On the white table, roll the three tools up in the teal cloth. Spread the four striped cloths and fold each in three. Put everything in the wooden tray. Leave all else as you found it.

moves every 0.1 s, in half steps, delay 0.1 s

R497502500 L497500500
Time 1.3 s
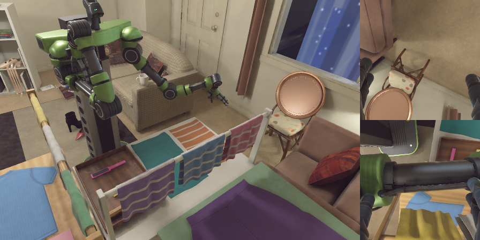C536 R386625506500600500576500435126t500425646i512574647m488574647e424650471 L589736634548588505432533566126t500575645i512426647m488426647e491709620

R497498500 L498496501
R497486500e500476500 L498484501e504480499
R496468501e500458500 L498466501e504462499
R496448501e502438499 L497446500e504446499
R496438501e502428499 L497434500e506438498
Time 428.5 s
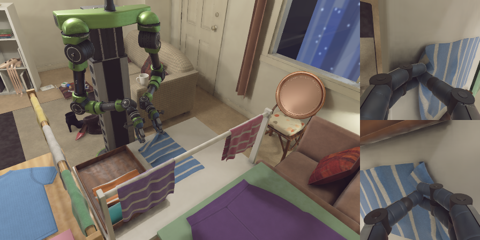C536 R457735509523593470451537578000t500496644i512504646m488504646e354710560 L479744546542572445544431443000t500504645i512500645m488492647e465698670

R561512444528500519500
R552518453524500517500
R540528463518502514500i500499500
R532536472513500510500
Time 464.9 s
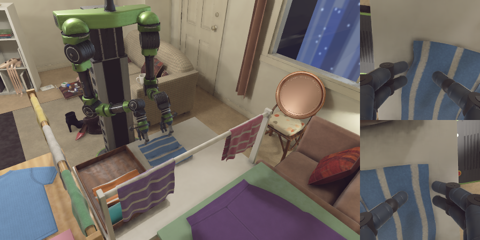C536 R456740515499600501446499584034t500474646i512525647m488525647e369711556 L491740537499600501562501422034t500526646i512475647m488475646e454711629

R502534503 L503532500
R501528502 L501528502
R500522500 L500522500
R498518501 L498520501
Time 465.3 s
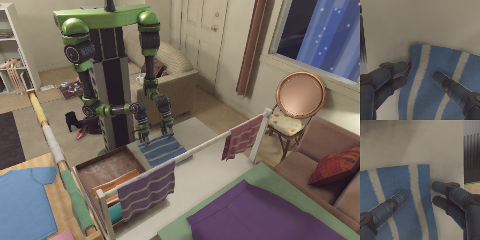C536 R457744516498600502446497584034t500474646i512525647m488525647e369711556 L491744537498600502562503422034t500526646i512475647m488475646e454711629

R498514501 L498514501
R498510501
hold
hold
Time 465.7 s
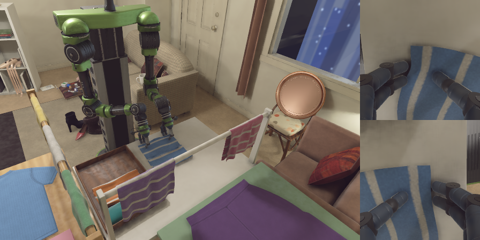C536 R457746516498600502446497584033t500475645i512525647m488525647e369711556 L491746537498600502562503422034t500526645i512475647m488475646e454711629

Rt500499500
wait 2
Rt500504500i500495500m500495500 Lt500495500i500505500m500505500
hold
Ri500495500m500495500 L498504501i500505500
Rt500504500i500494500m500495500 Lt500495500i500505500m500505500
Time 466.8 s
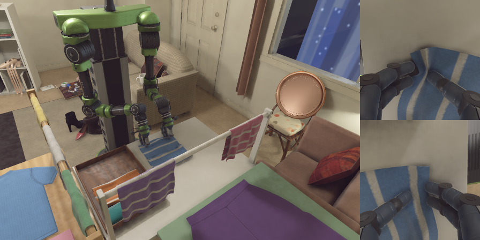C536 R457746515499600502446498584017t500481646i512514647m488515647e369711556 L491746537499600502562502422015t500517645i512485647m488485647e454711629

Rt500506500i500494500m500494500 Lt500495500i500505500m500505500
Rt500506500i500494500m500494500 Lt500495500i500505500m500505500
Rt500506500i500494500m500494500 Lt500495500i500505500m500505500
Rt500506500i500494500m500494500 Lt500495500i500505500m500505500
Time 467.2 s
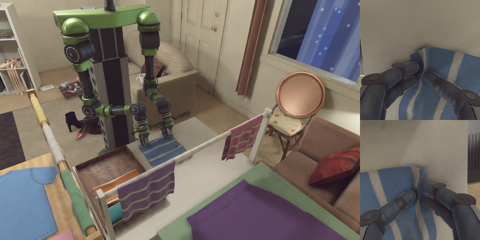C536 R457746515498600502446498584003t500487646i512507647m488508647e369711556 L491746537499600502562502422004t500512646i512491647m488490647e454711629

Rt500506500i500494500m500494500 Lt500495500i500506500m500505500
Rt500506499i500495499m500494499 Lt500494500i500506500m500506500
Rt500503499i500497499m500497499 Lt500494499i500507499m500507499
Rt500512495i500490496m500491496 Lt500497499i500504499m500503499
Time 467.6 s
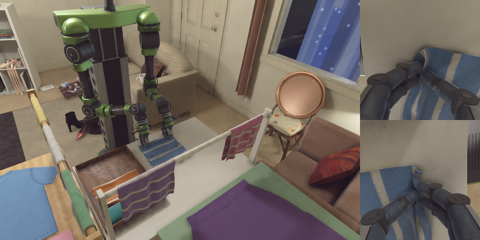C536 R457746516499600502446498584000t500488647i512504648m488505648e369711556 L491746537499600502562502422000t500511647i512494648m488493648e454711629

Rt500519490i500484492m500485492 Lt500488494i500511495m500510495
Rt500525487i500480490m500481490 Lt500480490i500516492m500516492
Ri500481490 Lt500475486i500521489m500520489
Rt500524487 L500506503t500476487m500519490
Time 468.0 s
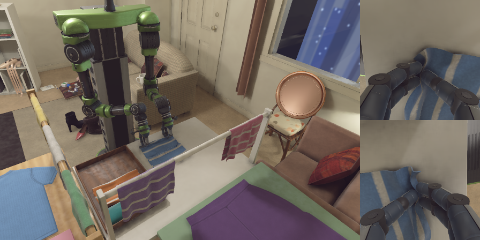C536 R457746516498600502446498584000t500489646i512503647m488505647e369711556 L491746537498600502562503422000t500510646i512494648m488495647e454711629

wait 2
R498502501 L500502503
R498496501 L501496502
R500486497503500500500 L502486499501500502500
R503476495504500502500 L502478496502500503500
R505468491505500503500 L505468493505500503500
R507464489507500505500 L508464491507500505500
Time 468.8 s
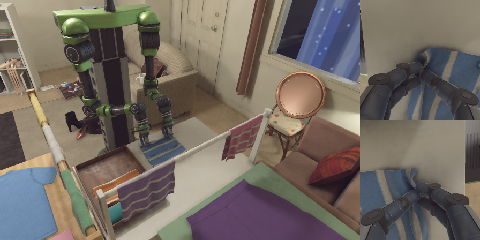C536 R457743515498600504446496584000t500491645i512503647m488503647e371711555 L492743537497600503562504422000t500509646i512494648m488495647e454711627

R512458483509500508500 L513458484511500507500
R517454476513500510500 L515454478513500510500
R522452467514500512500 L520452471516500510500
R527452460516500513500 L525452464517500512500
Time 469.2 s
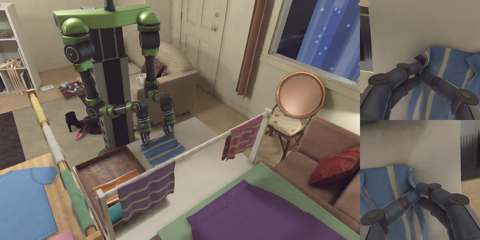C536 R460736512493599510447488584000t500491645i512503647m488503647e380710551 L494736534492599509562512422000t500509646i512494648m488495647e458711617

R529458456516500513500 L529458462517500512500
R532464454518500514500 L529464459517500512500
R535470451518500514500 L532470457518500514500
R537474447518500514500 L534474453518500514500
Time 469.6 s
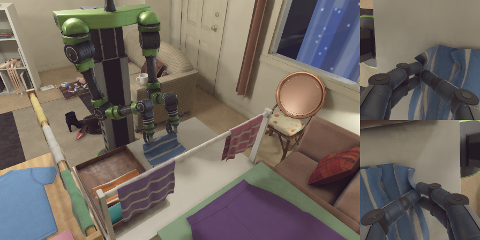C536 R465729505485597519448476582000t500491645i512503647m488503647e393707544 L498729527485597519561524424000t500509646i512494648m488495647e465708602

R541480445518500514500 L536480449518500514500
R541486442518500514500 L537486447518500514500
R541494442517500512500 L537494447517500512500
R541502442516500513500 L539502449516500513500
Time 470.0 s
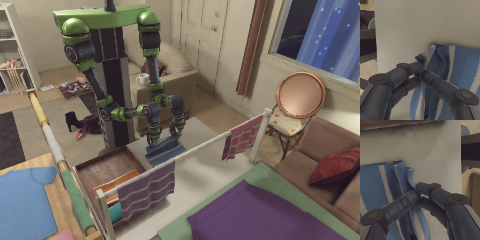C536 R472727496478593529450463579000t500491645i512503647m488503647e405701534 L504727519478593529558537427000t500509646i512494648m488495647e472703588

R541512442514500512500 L539512449516500513500
R539520443514500512500 L537522450516500513500
R538528445516500510500 L537528450514500512500
R536530446516502510500 L534530453513500510500
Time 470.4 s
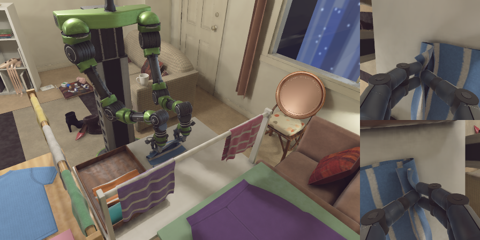C536 R478729487471588537453453575000t500491645i512503647m488503647e415692525 L510729511471588538555548431000t500509646i512494648m488495647e479695577

R534530450 L531528455
R531528455501500502500 L529528459
R529526459495500497500 L525526464498500497500m500518491
R527526463492500493500 L525526467493500495500
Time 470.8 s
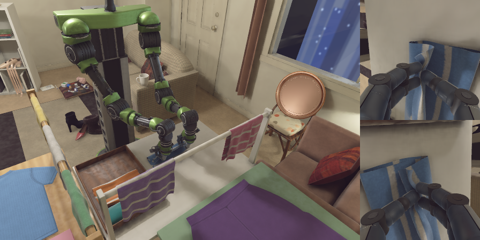C536 R484733479469586541455449573000t500491645i512503647m488503647e422684519 L516733504468586541553552433000t500509646i512494648m488495647e484689569

R522526467492500493500 L520526471492500493500
R519526472493500495500 L519526475492500493500
R516526475495500497500 L514524479
R514524479 L512524483
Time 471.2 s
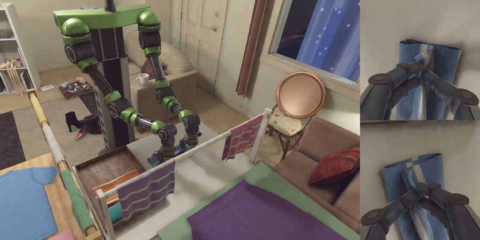C536 R487737474471588538454452575000t500491645i512503647m488503647e425681516 L519737499471588538555548431000t500509646i512494648m488495647e485687567

R510522484 L510522487
R508520488 L508520488
R505516491 L507516492
R502514493 L503514495
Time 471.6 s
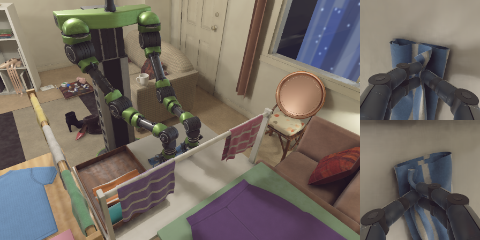C536 R489741472471588538454453575000t500491645i512503647m488503647e427678514 L521741497471588538555547431000t500509646i512494648m488495647e486685565

hold
L500504500
hold
hold
hold
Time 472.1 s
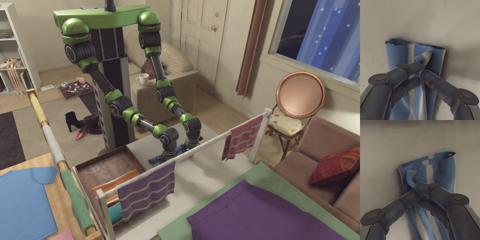C536 R490742471472588537453453575000t500491645i512503647m488503647e427677514 L521742497471588537555547431000t500509646i512494648m488495647e486684565

R498500501497500500500t500521489i500483491m500484492 L500500503497500500500t500478488i500519490m500517492
R498500501495500497500t500514493i500491494m500491495 L500500503495500497500t500485493i500512494m500510495
R497498502492500493500t500502498i500504498m500503499 L498500504492500493500t500498498i500500498m500498499
R497498502488500492500t500499500i500506499m500506500 L497500502490500490500t500501500i500497499m500495500
R498498504487500490500t500493501i500512500m500511500 L497500502487500490500t500507500i500491499m500490500
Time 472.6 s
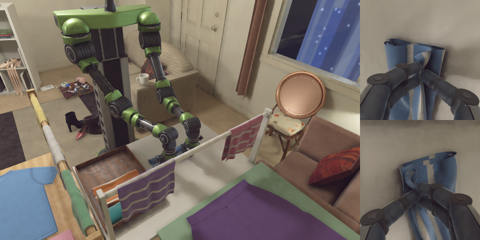C536 R489741471474590534452457577000t500491645i512506646m488507646e425680516 L521742497474590534556543429000t500510645i512493647m488492647e485687567

R498500504487500490500t500494501i500509501 L497498502487500490500t500505500i500493499m500494500
R498502504484500487500t500492500i500509500m500509500 L497500502483500488500t500508500i500491500m500492500
R497504502480500485500t500497500i500503500m500504500 L497502502480500485500t500503500i500496500m500497500
R498506501475500481500t500494500i500505500m500505500 L498508501475500481500t500506500i500494500m500494500
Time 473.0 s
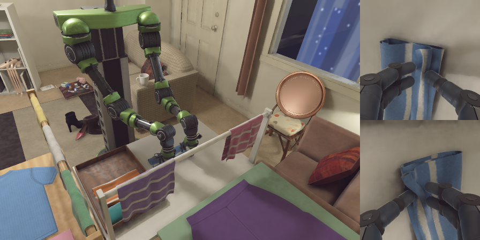C536 R490742471480594526450467580017t500483646i512516646m488517647e420686520 L521742497480594526559533426016t500517646i512484647m488484647e482692572

R500510500471500480500t500496500 L500510500471500480500t500504500m500496500
R503510495470500478500t500495500i500505500m500505500 L503510495470500478500t500505500i500495500m500495500
R508510488473500478500i500504500 L508510488473500478500m500496500
R517508479475500481500t500497500i500503500m500503500 L515508478475500481500t500503500i500497500
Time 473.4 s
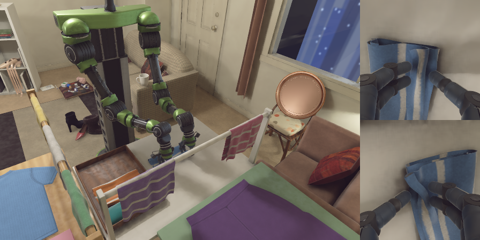C536 R490743470490599513447484583026t500478646i512520647m488521647e415692525 L521743496490599513561516423025t500522646i512479647m488480647e478697579

R522506470480500485500 L522506470480500485500m500498500
R527504463484500490500 L527502463483500488500
R529500462488500492500 L530500461488500492500
R529488462 L530488461
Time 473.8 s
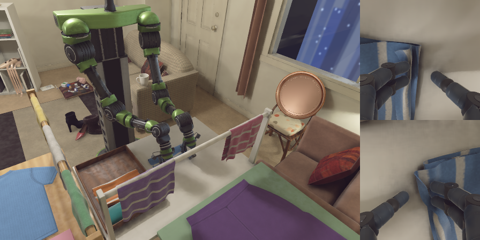C536 R495744464498600502446498584030t500476646i512523647m488523647e414694526 L526744490498600501562502422030t500524646i512477647m488477647e477698580

R527472463i500501500m500501500 L527474463i500499500m500499500
R522464470 L520464471
R515460480t500498500i500502500m500502500 L514460482t500502500i500498500m500498500
R503468495i500502500 L503466495
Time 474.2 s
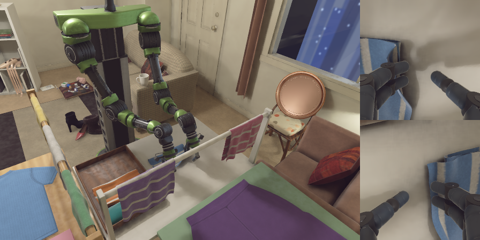C536 R499739459500600500446500584032t500475646i512524647m488524647e418690523 L530739485499600500562500422031t500525646i512476647m488476647e480694576

R492474509t500497500i500503500m500503500 L493474508t500503500i500497500m500497500
R480482523 L483480521
R473484534t500497500i500503500m500503500 L475484533t500503500i500497500m500497500
R466486547500498500500 L465486546
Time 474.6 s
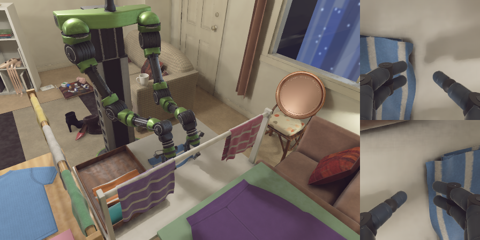C536 R497735461500600500446500584038t500472646i512527647m488527647e416692524 L528735487499600500562500422037t500528646i512473647m488473647e479696577

R458488559t500497500i500504500m500503500 L457488555t500503500i500497500m500497500
R446490574i500503500 L447492568
R438492585t500497500i500503500m500503500 L438492580t500503500i500497500m500497500
R426494600i500502500m500503500 L428494593t500503500i500497500m500497500
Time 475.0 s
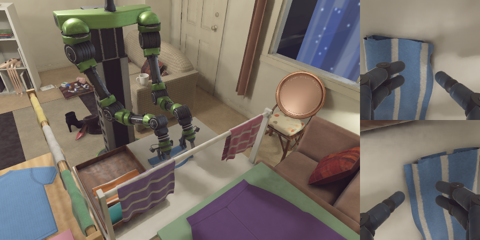C536 R489733472500600500446500584044t500469646i512530647m488530647e408699531 L521733497500600499562500422043t500531646i512470647m488470647e473702586

R419496607t500497500i500502500m500503500 L422496601t500503500i500497500m500497500
R423498602i500502500 L425498595
R435500585501498502500 L437500581
R458502556 L458500554
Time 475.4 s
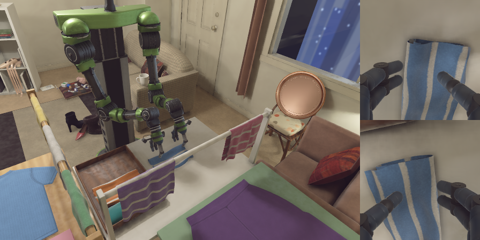C536 R477732488500600499445501584049t500467646i512532647m488532647e395706541 L509732512500600499562499422048t500533646i512468647m488468647e466708600

L478502527
hold
R497502502
hold
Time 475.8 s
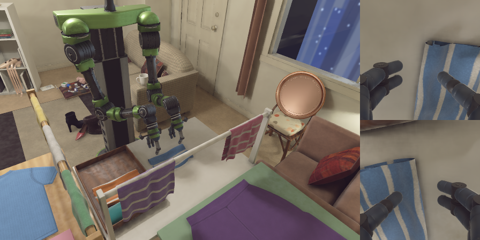C536 R475732491500600500445500583049t500466646i512532647m488532647e393707543 L506732515500600500562500422049t500533646i512468647m488468647e464709603

hold
R500510497 L502510499
R504520492502498499500 L507520492
R509534485503496500500 L509536485503500500500
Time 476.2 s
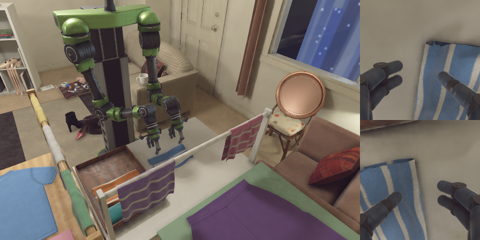C536 R475733491500600500445500583049t500466646i512532647m488532647e393707543 L507733515499600500562500422049t500533646i512468647m488468647e464709603

R511542481504494502500 L511544481504500502500
R510544484 L509544485
R504540489502496503500 L505540491502500503500
R502536496 L502534496
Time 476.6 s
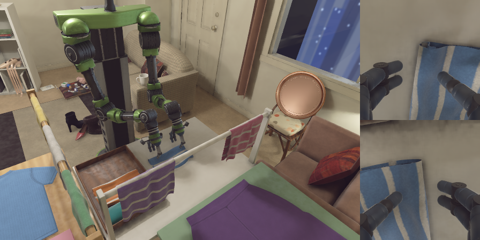C536 R476739488499600502443497582049t500466646i512532647m488532647e394706542 L508739512498600502562502422049t500533646i512468647m488468647e465708601

R500532500 L500532500
R498528501 L500528500
R498524501 L498524501
R497518502 L498516501
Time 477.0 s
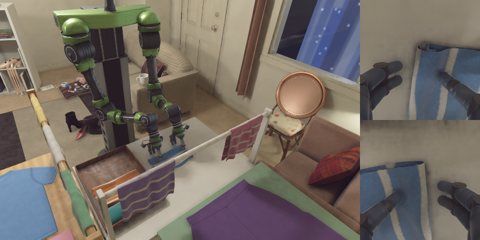C536 R476744488498600503442497581049t500466646i512532647m488532647e393707542 L509744512497600502562503422049t500533646i512468647m488468647e465708602

R497512505 L497512505
R492506512 L492506512
R486502518 L485504520
R478502527 L478502527
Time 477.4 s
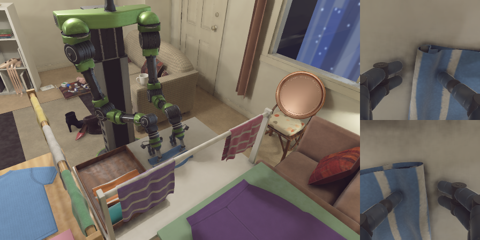C536 R476745489498600502442497581050t500466646i512532647m488532647e392707543 L508746513498600502562503422049t500534646i512468647m488468647e464709603

R473504534 L473502534
R470504539t500501500 L470502539
R466502545 L466502545
R465502549 L463502550
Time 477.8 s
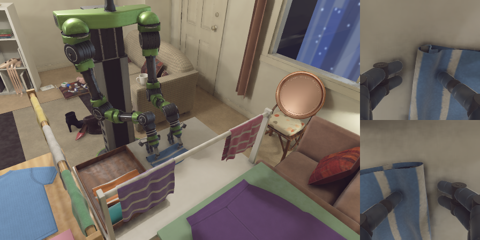C536 R471745495498600502442497582050t500466646i512532647m488532647e387709546 L503746519498600502562503422049t500534646i512468647m488468647e461710609

R461502551 L460502552
R458502554 L458502556
R458504556t500501499 L458502556
R458504556 L458502556t500499500
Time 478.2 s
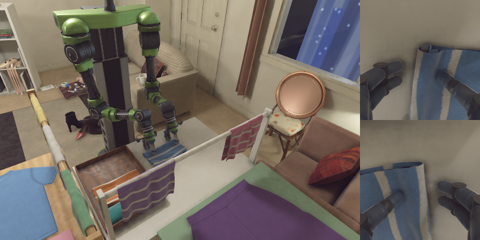C536 R465745503498600502442497582049t500466646i512532647m488532647e379710551 L497746527498600502562503422049t500534646i512468647m488468647e457711618

R458502556 L458502556
R459502555t500501500 L457502555
R458502554 L458502554
R458502554 L459502555
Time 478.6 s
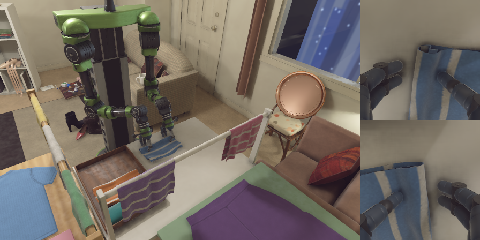C536 R458746512498600502442497581048t500467645i512532647m488532647e371711555 L490746536498600502562503422049t500534646i512468647m488468647e454711628

R457502555 L458502556
R458502556 L458502556
R459502555t500500501 L458502554t500500499
R463502550 L462502548
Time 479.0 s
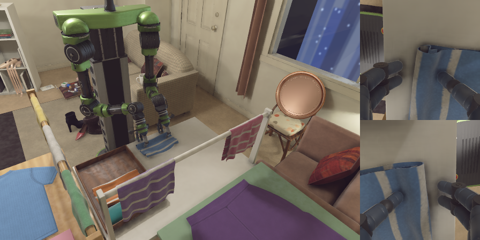C536 R453746519498600502442497581048t500467645i512532647m488532647e365711557 L484746543498600502562503422049t500533646i512468647m488468647e452710636

R468502543499500498500 L468502543499500498500
R473506537492500493500 L473504537492500493500
R477510529484500487500 L478508530483500485500t500500501
R480512523475500481500 L482510522475500481500
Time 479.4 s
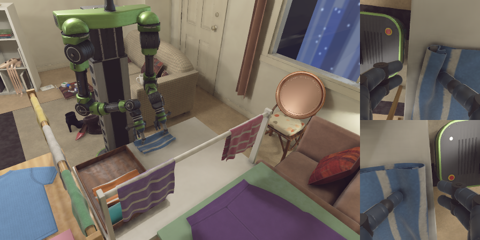C536 R447746526501600499442502582049t500467646i512532647m488532647e354710559 L479746551501600499562498422049t500534645i512468647m488468647e451708648

R485514520473500478500 L485512520471500480500
R488516517470500478500 L488514514470500478500
R490516513471500477500t500501499 L490516513470500478500
R493514511471500477500 L492514512470500478500
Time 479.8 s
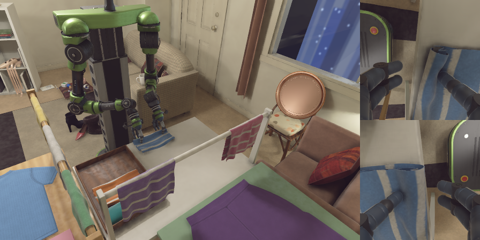C536 R445747528511598485443519580049t500467646i512532647m488532647e345708559 L477747553511598485561481423049t500534646i512468647m488468647e452704659

R493512508473500478500m500499500 L492512509470500478500t500499500m500501500
R497510505475500481500t500506499i500495499m500495499 L495510507475502481500t500494499i500505499m500505499
R498508504479500483500t500503501i500496500m500496500 L495508504479502483500t500496500i500503500m500504500
R500506503482500486500t500503500i500497500m500497500 L497506502482502486500t500496499i500503499m500504499
